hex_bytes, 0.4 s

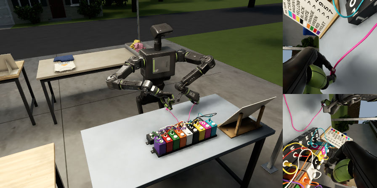R 174 717 1079, 40 71 -57, 82 -1 57, 0, tips 14 38 123, 19 49 125, 6 44 68, -10 41 61, -21 40 55. L 414 851 1340, 32 83 46, -82 0 57, 2, tips 15 -35 124, 16 -58 125, 6 -45 63, -10 -43 57, -22 -42 52. Base. Camera 935, -2 49 87, 100 4 0

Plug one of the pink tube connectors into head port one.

800800800800800800FFF80080080080080080080080080080080080080080080077973D6727F1B7C7B8FFF80180C80B800800800800800800800800800800800800800800800
